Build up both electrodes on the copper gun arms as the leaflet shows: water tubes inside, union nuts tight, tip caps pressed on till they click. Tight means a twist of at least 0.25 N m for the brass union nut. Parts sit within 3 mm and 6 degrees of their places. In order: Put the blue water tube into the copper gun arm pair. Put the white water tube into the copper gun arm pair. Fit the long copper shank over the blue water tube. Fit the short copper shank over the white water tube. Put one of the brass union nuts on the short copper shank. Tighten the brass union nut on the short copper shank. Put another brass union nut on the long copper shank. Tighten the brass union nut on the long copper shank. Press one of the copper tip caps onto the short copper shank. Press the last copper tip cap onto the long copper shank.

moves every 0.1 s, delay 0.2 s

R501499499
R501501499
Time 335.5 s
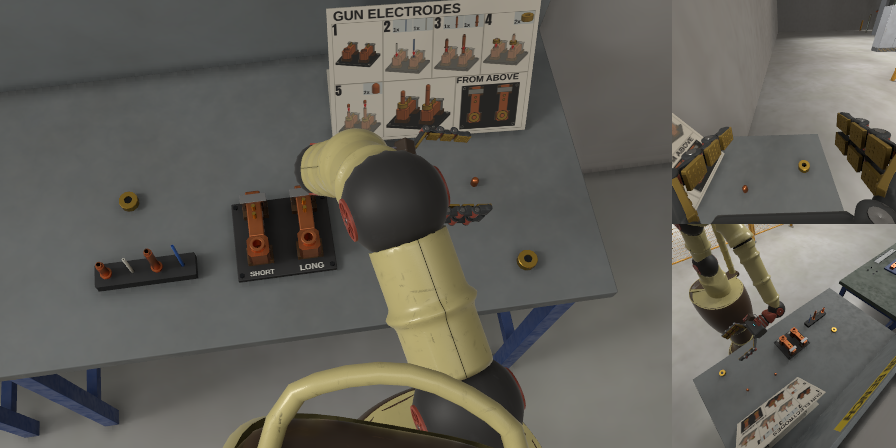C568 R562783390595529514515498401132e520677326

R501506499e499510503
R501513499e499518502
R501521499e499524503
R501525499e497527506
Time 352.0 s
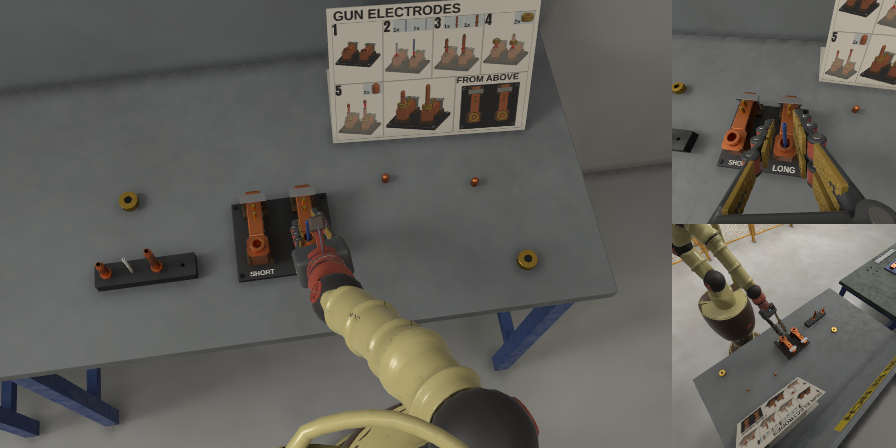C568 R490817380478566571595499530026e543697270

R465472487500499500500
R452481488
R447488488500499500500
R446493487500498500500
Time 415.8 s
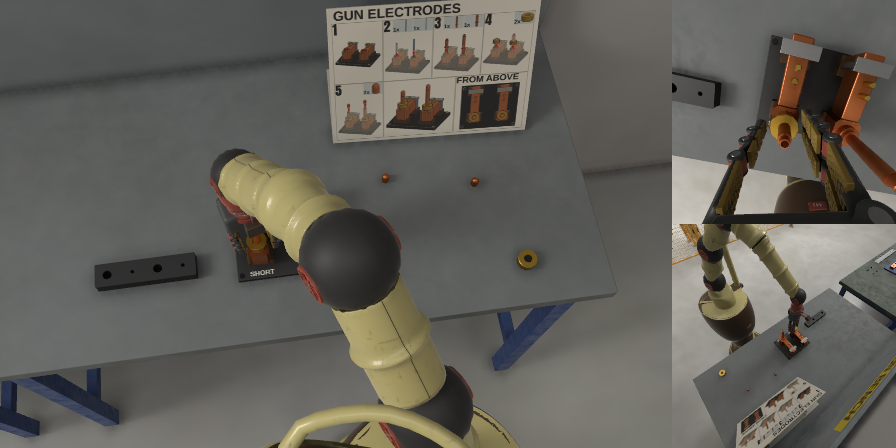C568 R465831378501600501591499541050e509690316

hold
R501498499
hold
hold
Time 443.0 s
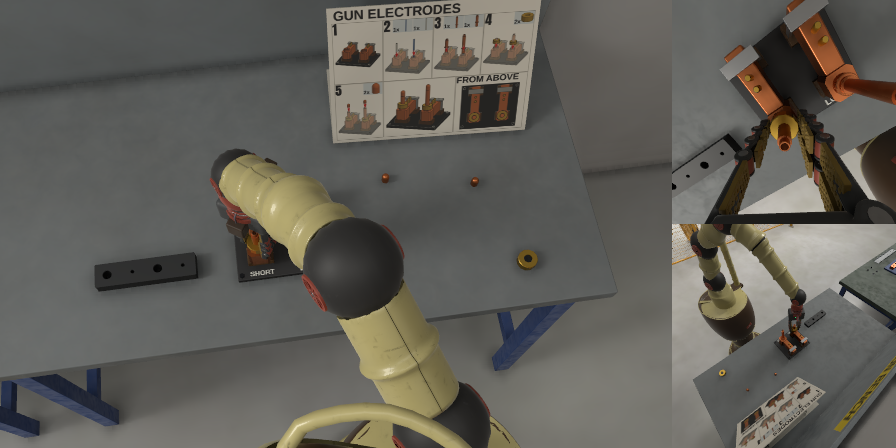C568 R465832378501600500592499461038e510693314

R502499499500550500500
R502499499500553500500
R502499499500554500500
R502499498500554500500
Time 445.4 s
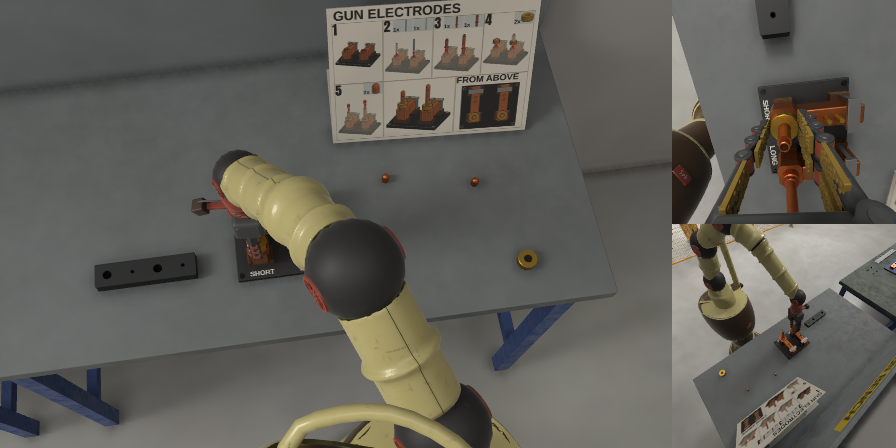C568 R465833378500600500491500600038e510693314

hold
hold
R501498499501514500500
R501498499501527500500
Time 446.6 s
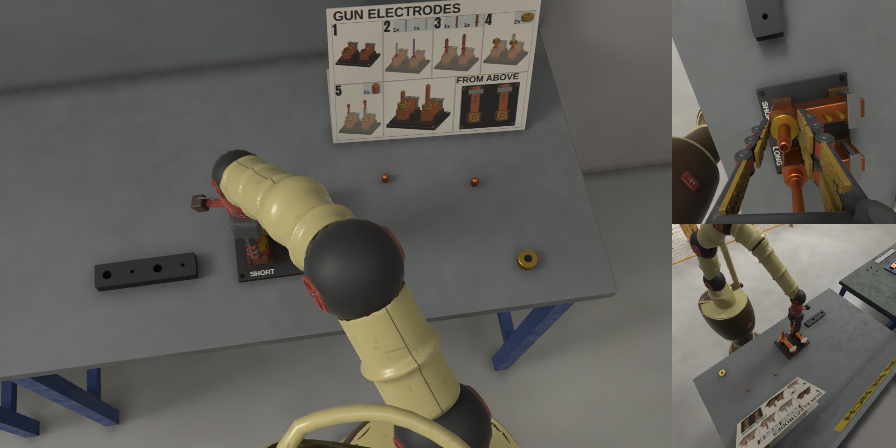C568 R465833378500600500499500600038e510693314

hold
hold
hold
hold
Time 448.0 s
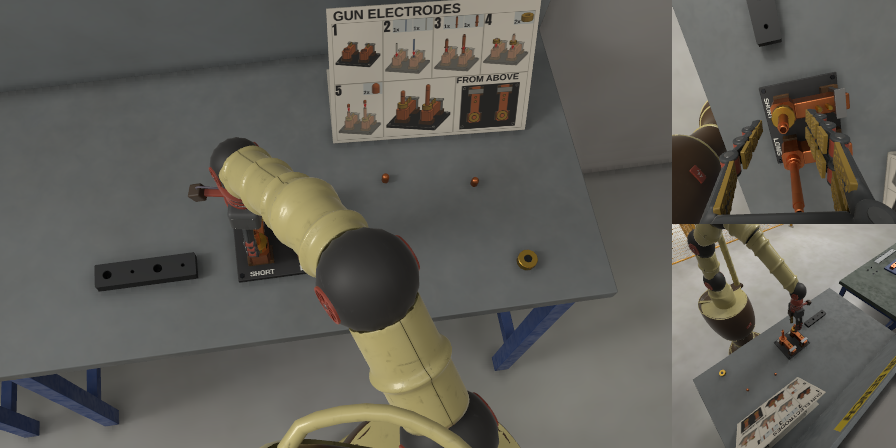C568 R465823378499600501500499600061e514688309

R517448517500500507500
R524451518500500507500
R531456519500501507500
R540466518500502506500
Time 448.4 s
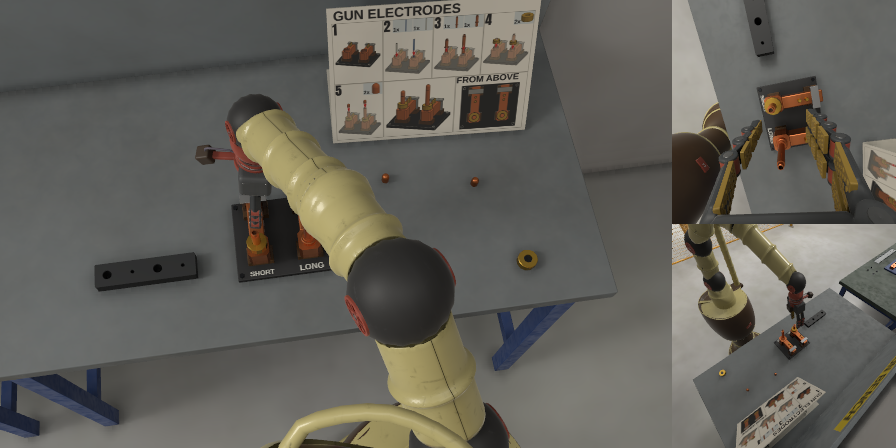C568 R469799385489599501499499600062e523682304

R547475517500503506500
R552484515500503507500
R555492513500504507500
R556500510500506506500
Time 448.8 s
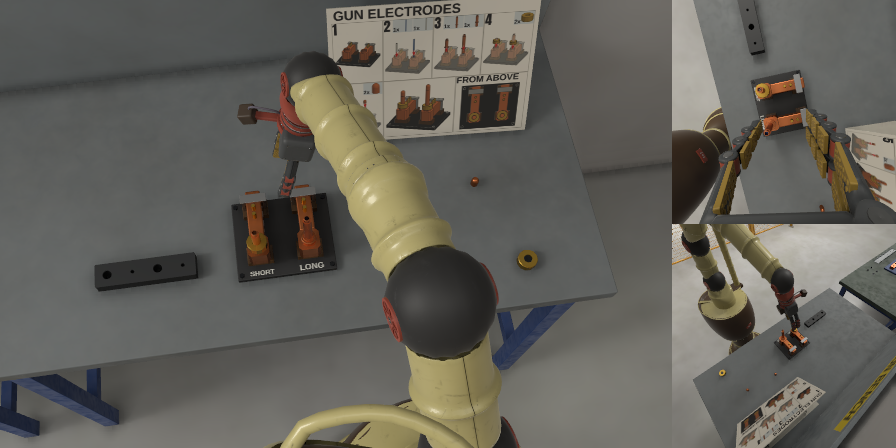C568 R484785393480598501502499600062e532679301

R556505508501507506500
R555510505501508506500
R554514503501510506500
R553517502502512506500
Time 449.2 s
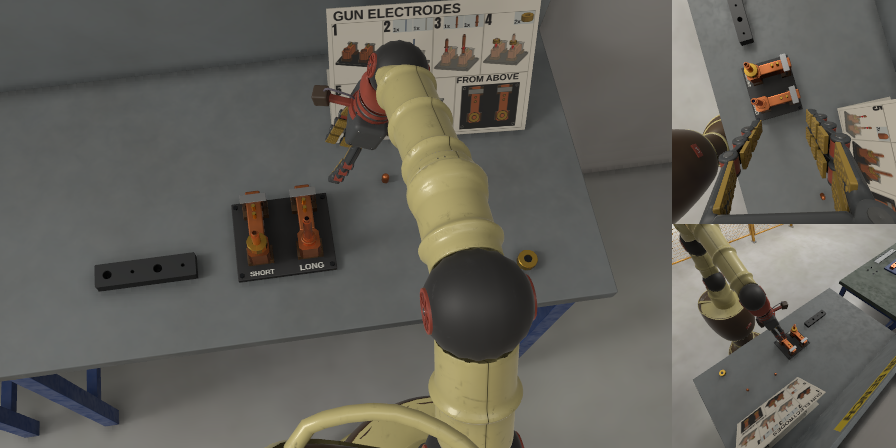C568 R507784398469595503509500600062e541678300

R553519501502513506500
R552521499502514505500
R551522498502515505500
R549524496503516505500
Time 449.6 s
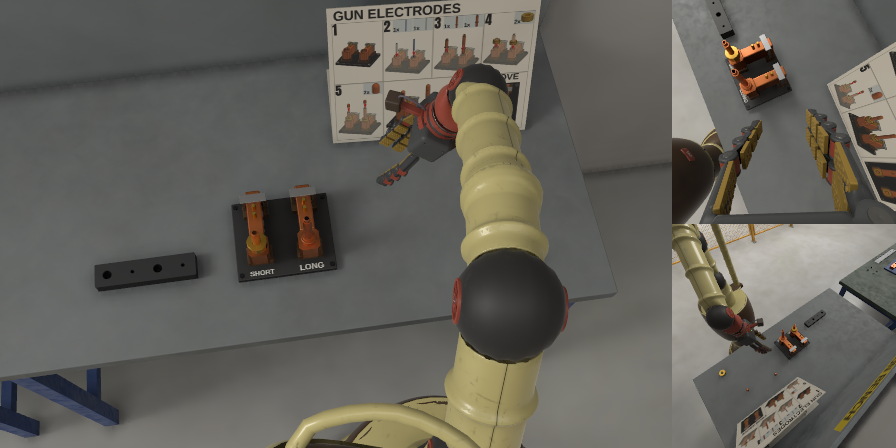C568 R529791400461591511525500597062e548679301

R548524494503517505500
R546524493503518505500
R544524492504519504500
R541524491504519504500
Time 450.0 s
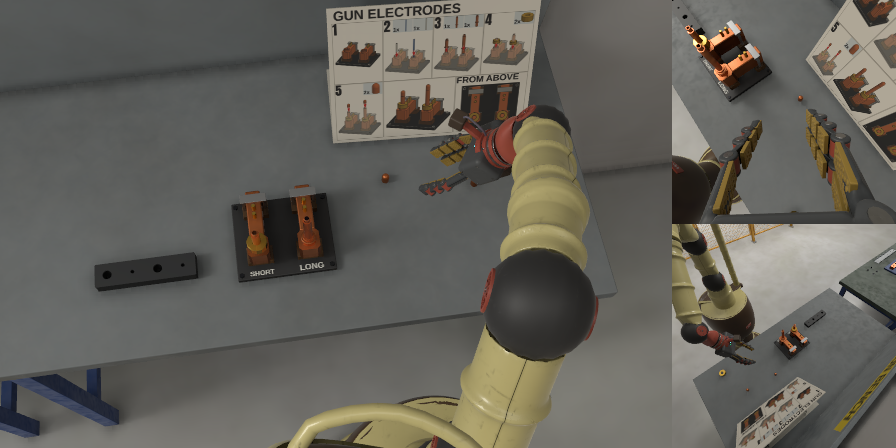C568 R550802400456587523546500589062e556682302

R539523490504519503500
R537523489504519503500
R536523487504519502500
R534523485504519502500
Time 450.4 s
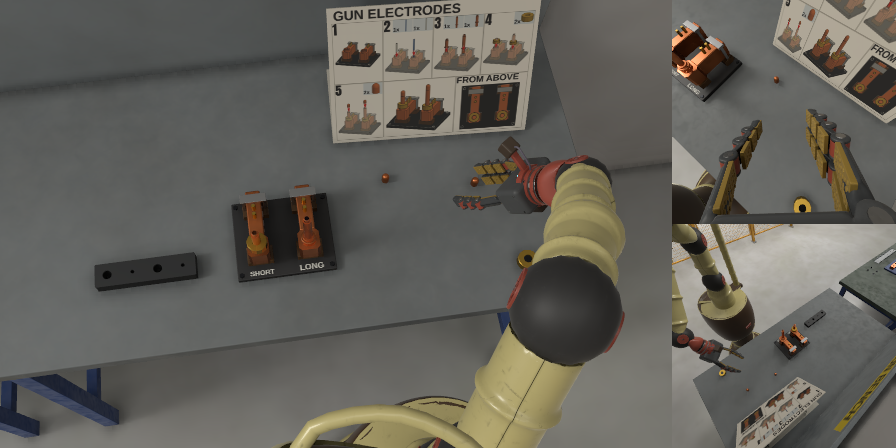C568 R566811397458583537566500575062e563685301

R532521484504520502500
R530521482504520502500
R528520480505519501500
R526520478505519501500
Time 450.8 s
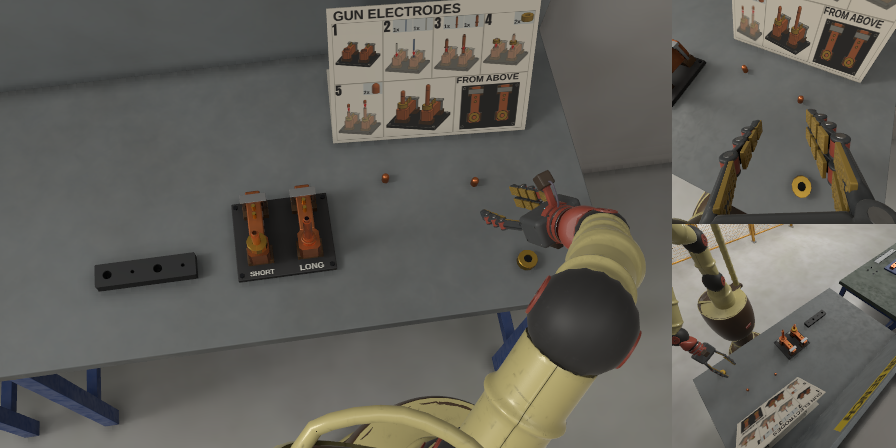C568 R583822392467578554586500552062e568689299

R523518475504519501500
R519516471504519500500
R515514470504519499500
R510512476504515500500
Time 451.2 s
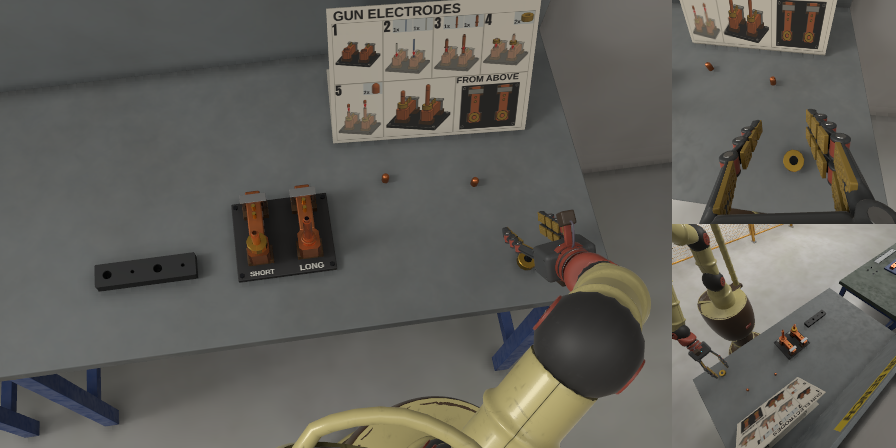C568 R595831383482573566596500527062e570694294

R505510484502509500500
R502505493501505500500
R500501498
R499499499500500499500
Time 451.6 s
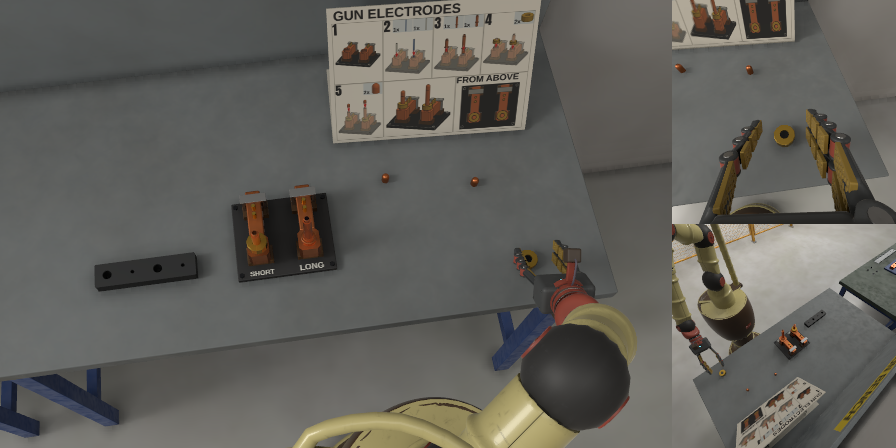C568 R599836374495569572600500507062e567698288

hold
hold
hold
hold
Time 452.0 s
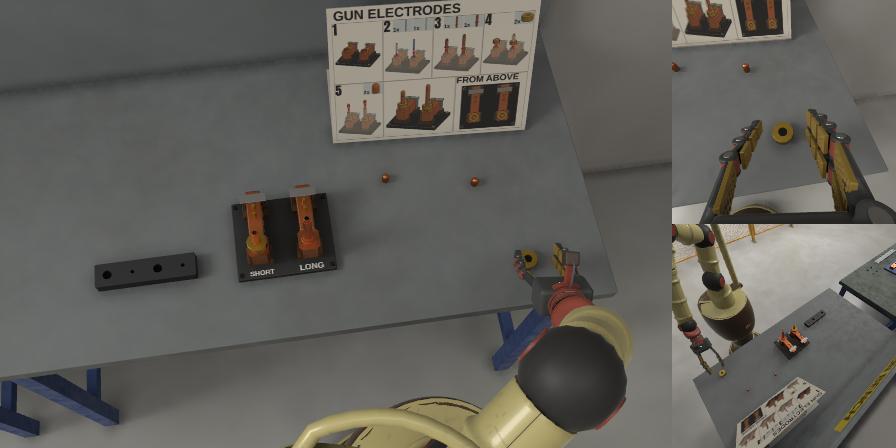C568 R600838374497569572600499505062e566699287

R499497498
R498497498
hold
hold
R499498499
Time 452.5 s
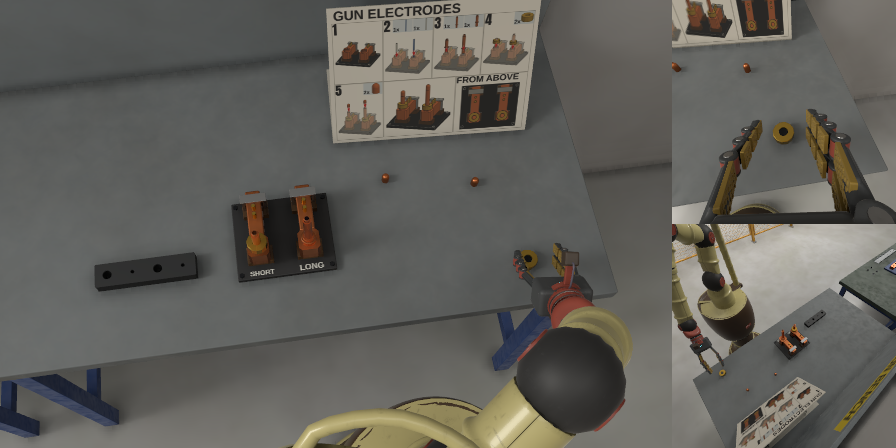C568 R599837373497569572600499505062e566699287

hold
R499501499
R499510501
R499519504
R498524506
R499523506
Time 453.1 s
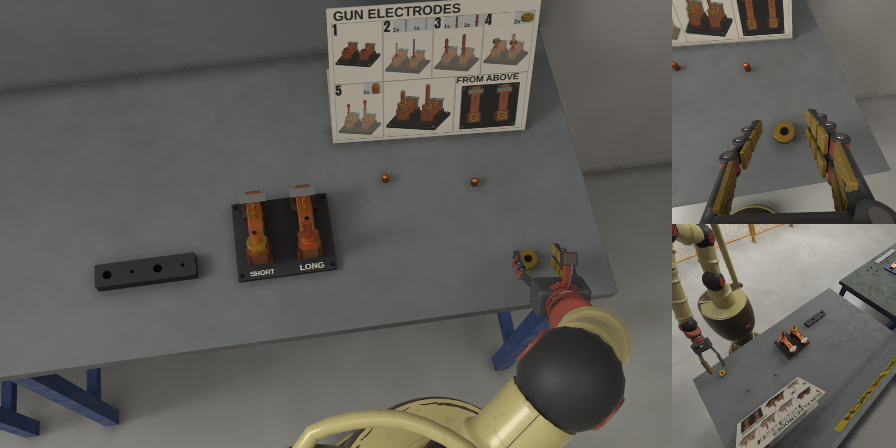C568 R599839374497569572600499505062e567700288

R499517505
R499511502
R499504500
hold
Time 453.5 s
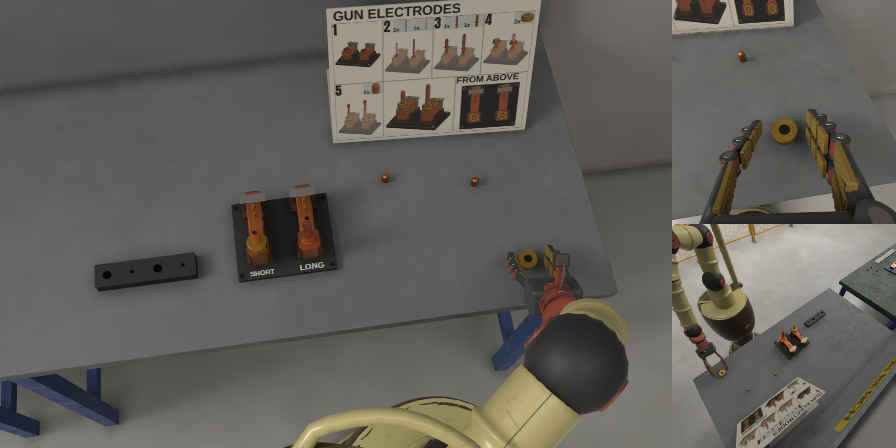C568 R599849377497569572600499505062e571707294

hold
hold
R500500499
hold
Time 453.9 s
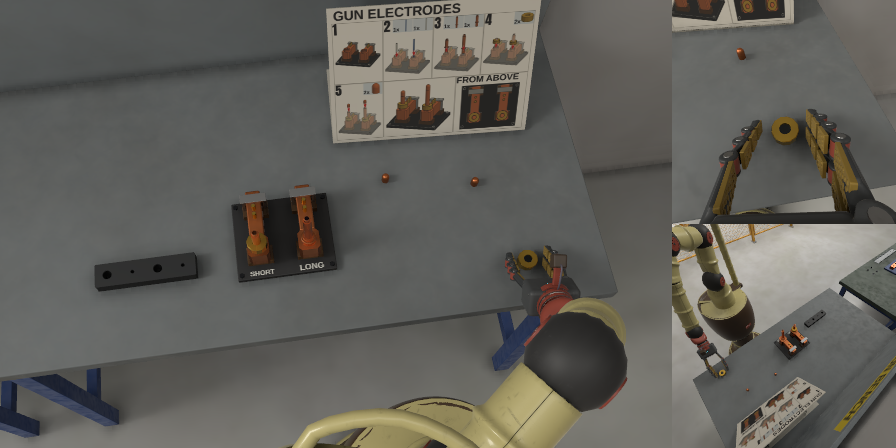C568 R599850377497569572600499505062e571708294

R500500499
hold
hold
hold
R499499499
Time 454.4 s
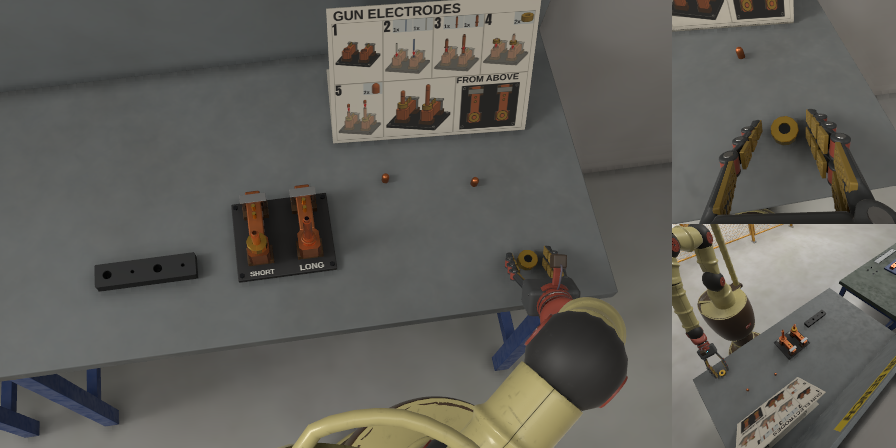C568 R599851377497569572600499505062e571709295

R499500499
hold
R500500498500500501500
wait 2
R499499498500500500466
R499497498
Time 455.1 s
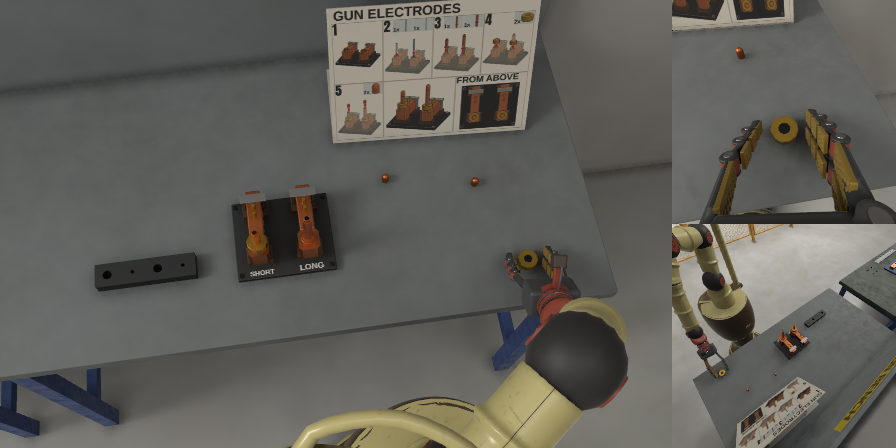C568 R599851377497569572600499505062e571709295

hold
hold
hold
hold
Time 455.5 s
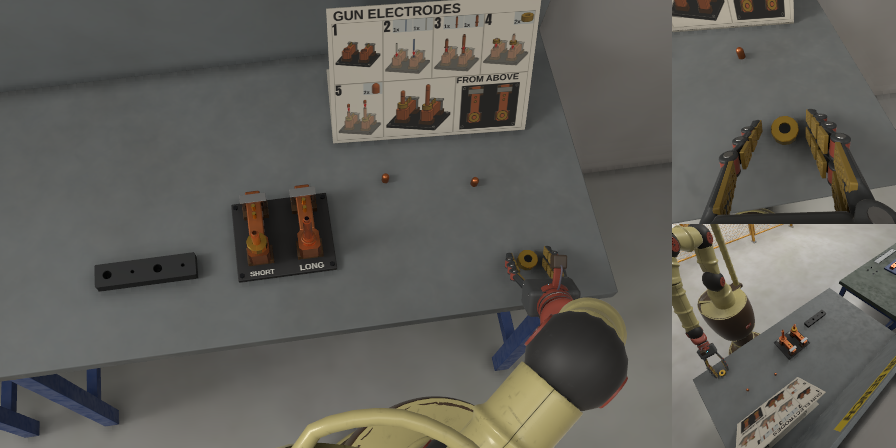C568 R599851377497569572600499505062e571709294

hold
hold
hold
hold
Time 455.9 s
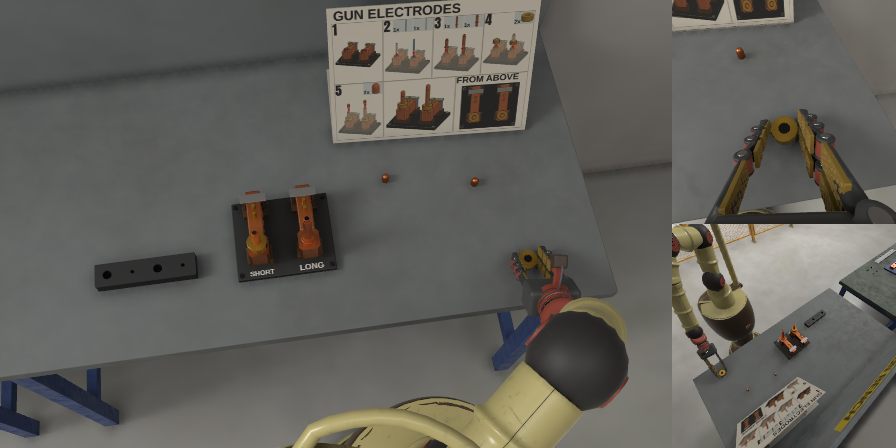C568 R599851377497569572600500505039e571709294

R498489502
R495479507500499500500
R484470516500496500500
R470468523500493500500
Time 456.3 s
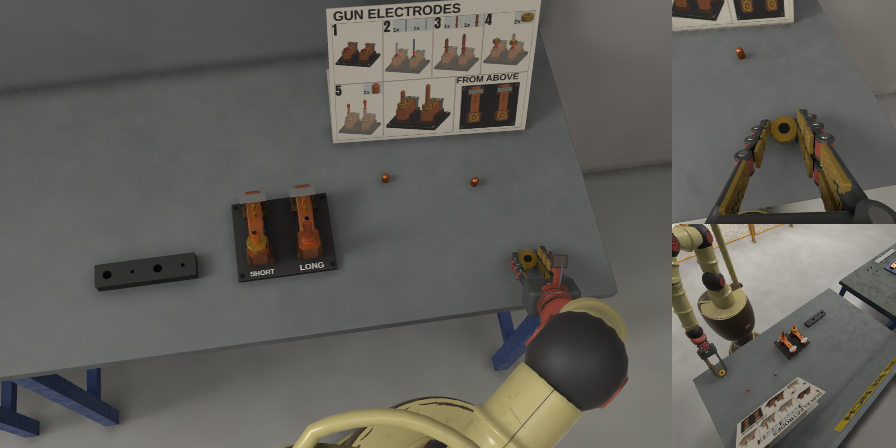C568 R599850377497569572600500504038e571708294

R460468522500493500500
R454469517501492501500
R450470510501492501500
R449471507501492501500
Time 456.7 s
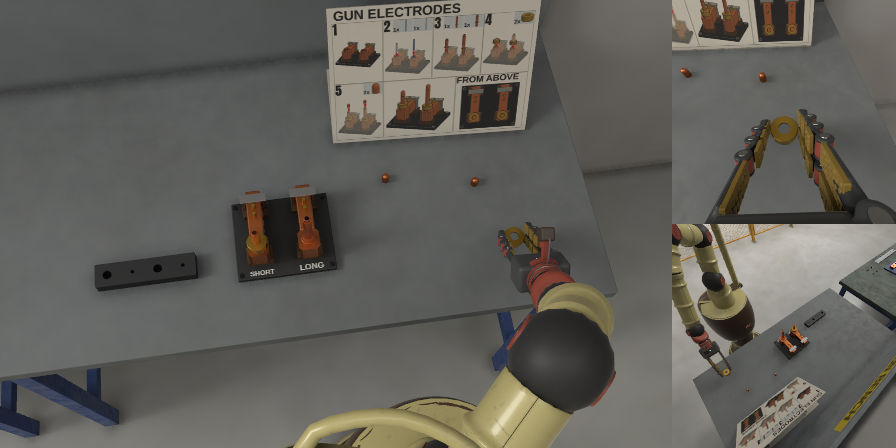C568 R588838386493570571599499511038e563700292

R448472505501492501500
R448473504500492501500
R447474502500492501500
R447474501500492501500
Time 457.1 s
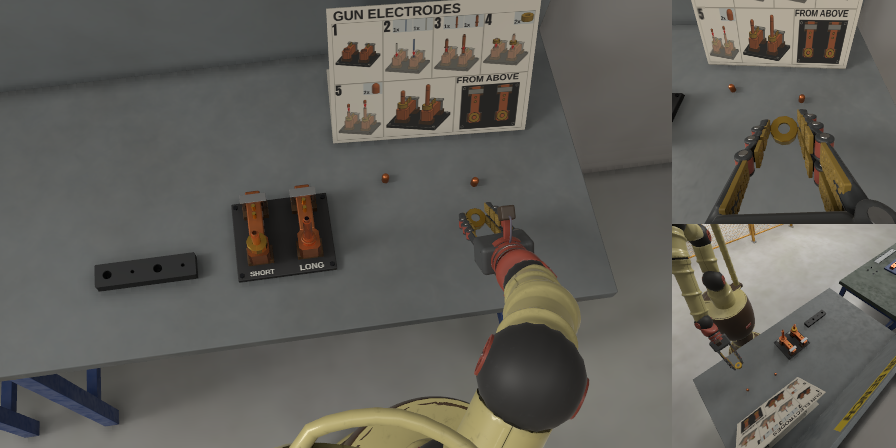C568 R570828389486569571598499520038e554693286

R446476499501492501500
R446476499501492501500
R446477498500492501500
R446477497500492501500
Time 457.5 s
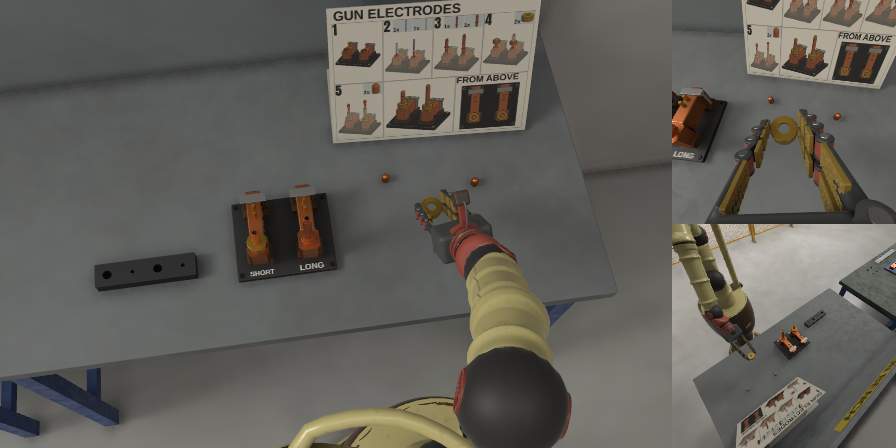C568 R545816390478569569595499531038e548688277

R445479496500491501500
R445480494500491501500
R445481493500492501500
R446482491500492501500
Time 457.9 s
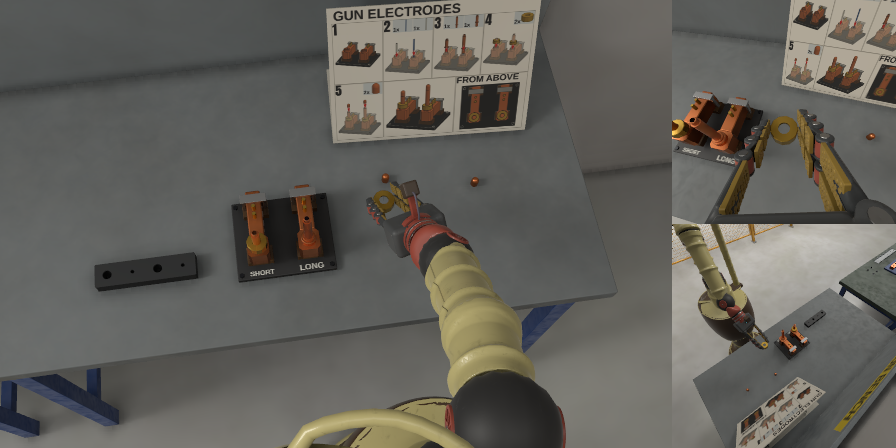C568 R525809389472569567592499539038e545684271

R446487487500492501500
R450493484500492501500
R466504485500494501500
R484512489
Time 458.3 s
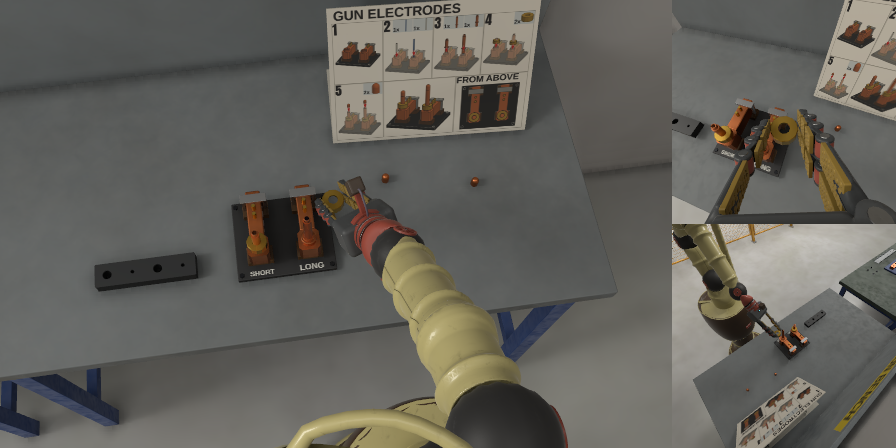C568 R499801385465569563586499550038e545682268

R497512494
R501504498500499501500
hold
hold
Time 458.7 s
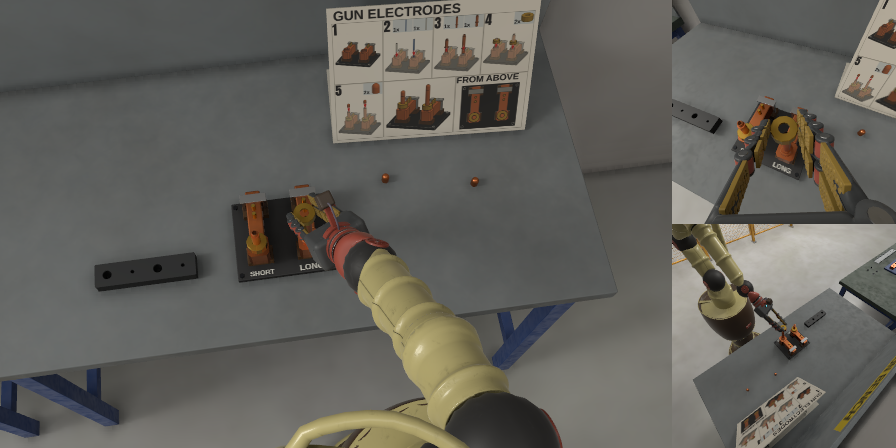C568 R490805380461569561584499555038e545686267

hold
hold
R503498499
hold
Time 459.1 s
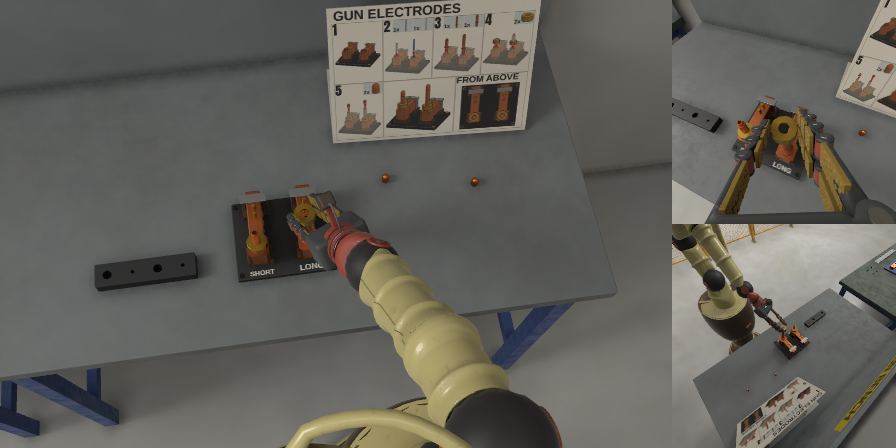C568 R490805380460569560583500555038e545686267

hold
hold
R502503499
R502508500
R502511500
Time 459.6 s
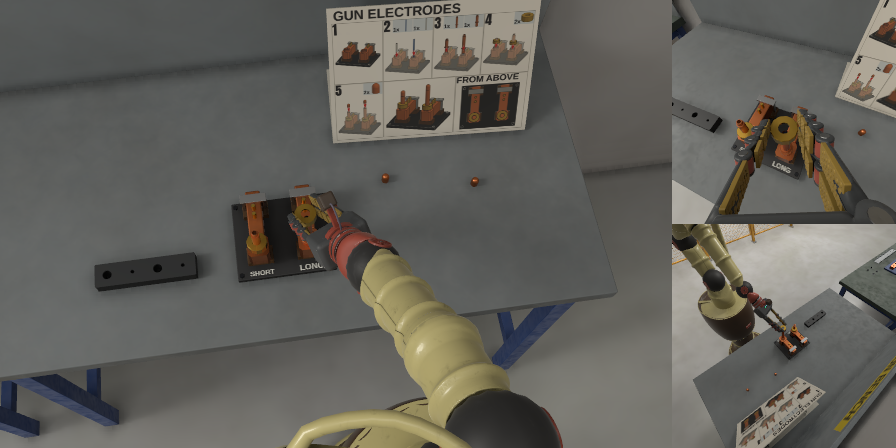C568 R490805380460569560583500555038e545686267

R502510499
R501506499
hold
hold
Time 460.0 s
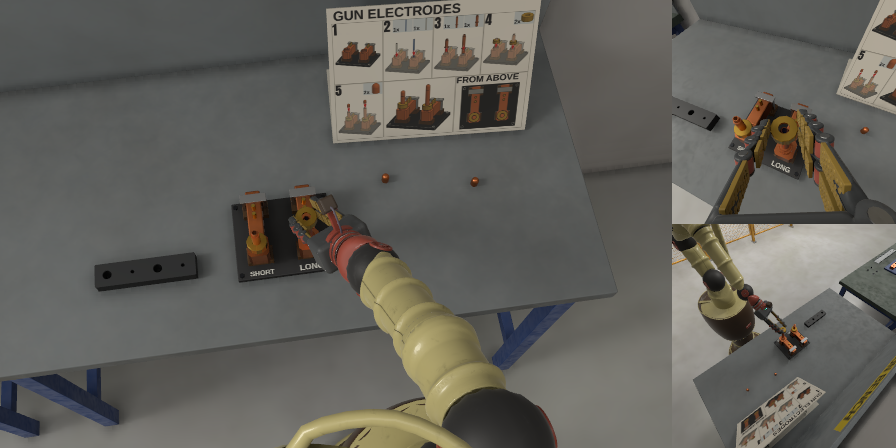C568 R490810380460569560583500555038e544689268

R502498499
hold
hold
R501499499
R501500499
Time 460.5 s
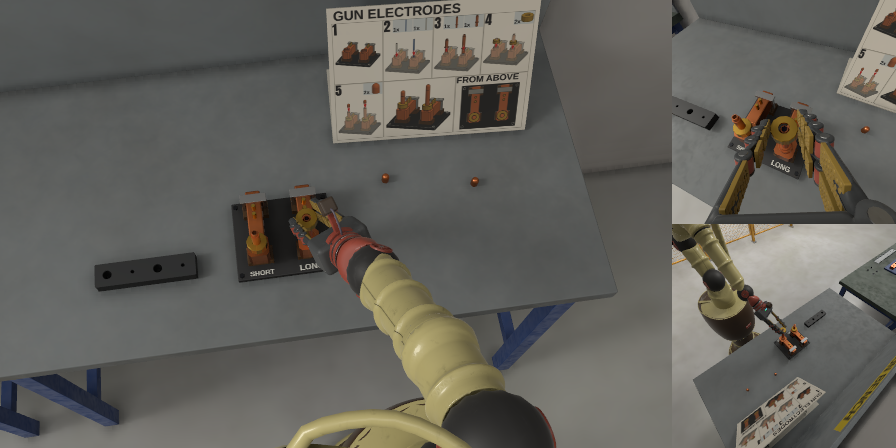C568 R490810380460569560583500555038e544690268

R501502500
R502503500
R502502499
R502502499
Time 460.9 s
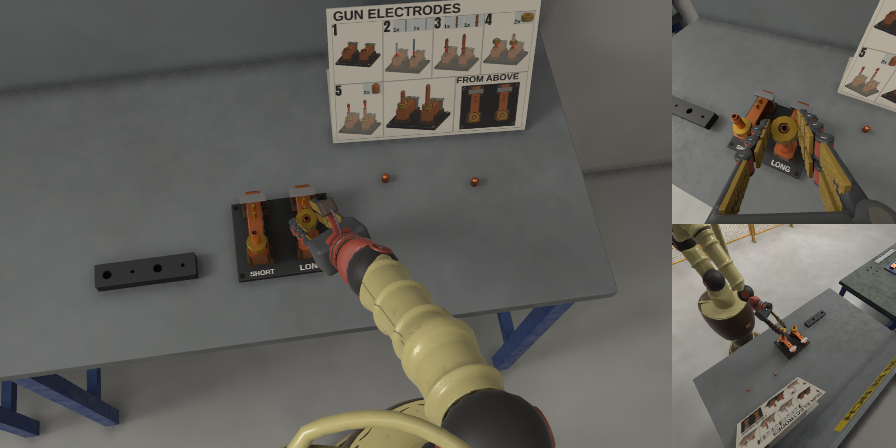C568 R490811380460569560583500555038e544690268

R501502499
R501501499
R501502499
R501504499
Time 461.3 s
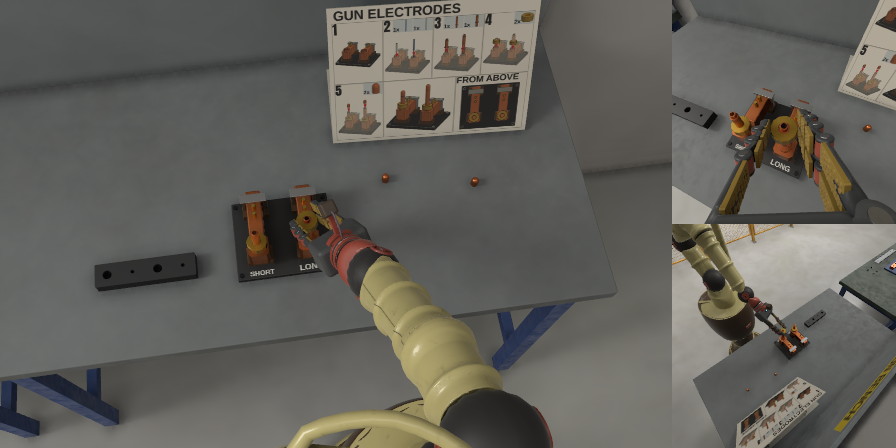C568 R490813380460569560583500555038e544692269

R501504500
R502504499
R502504499
R501504499
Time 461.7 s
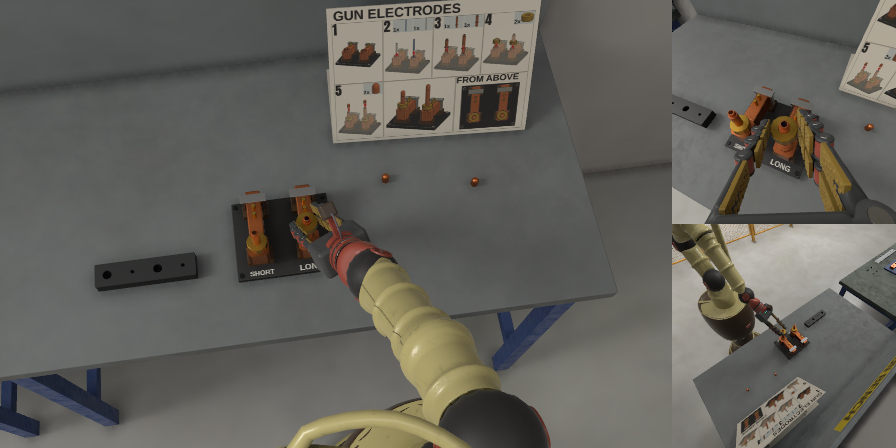C568 R490815380460569560583500555038e544694269

R501504499
R501504499
R502505499
R502504500
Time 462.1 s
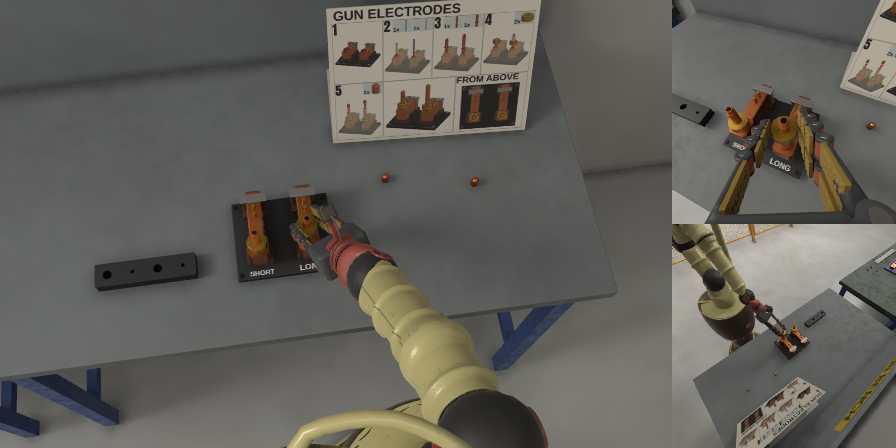C568 R490817380460569560583500555038e544696269

R502504500
R501503499
R501504499
R501505499
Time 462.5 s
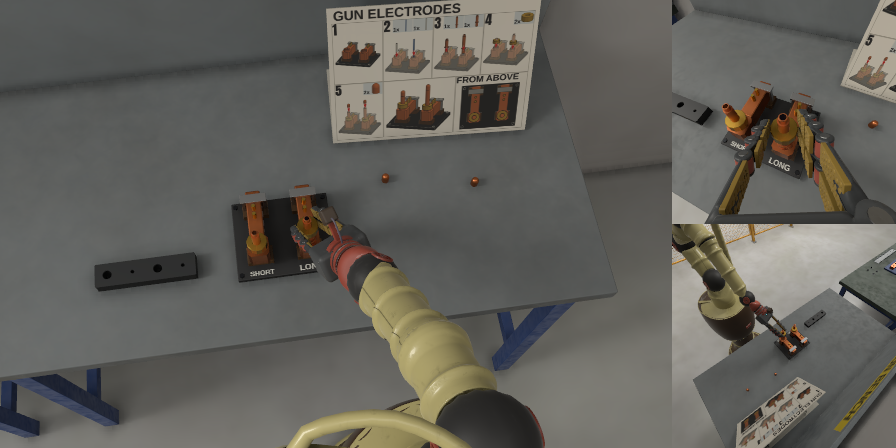C568 R490820380460569560583500555038e544698270

R501504499
R502504499
R502504499
R501505499
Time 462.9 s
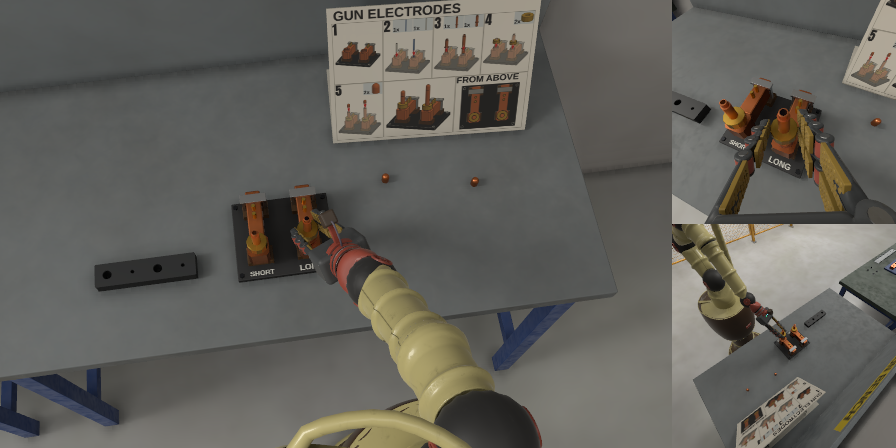C568 R490822380460569560583500555038e544700270

R501504499
R501504499
R502504500
R501504500
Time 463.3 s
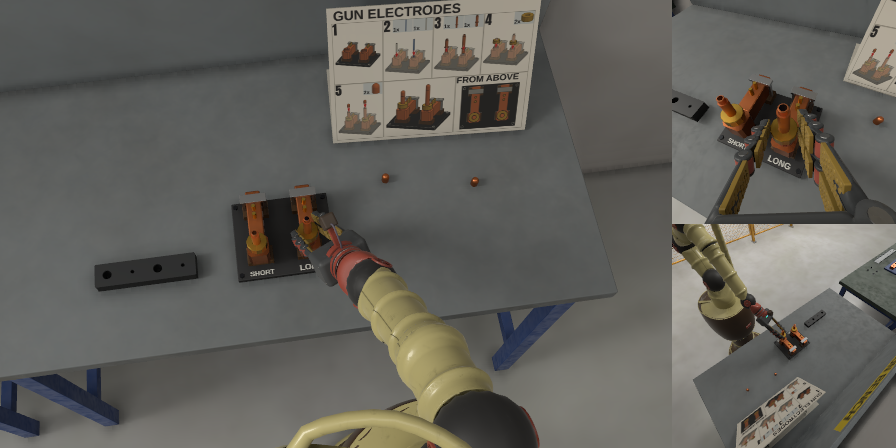C568 R490825380460569560583500555038e544702270

R501504499
R501504499
R502504499
R502504499
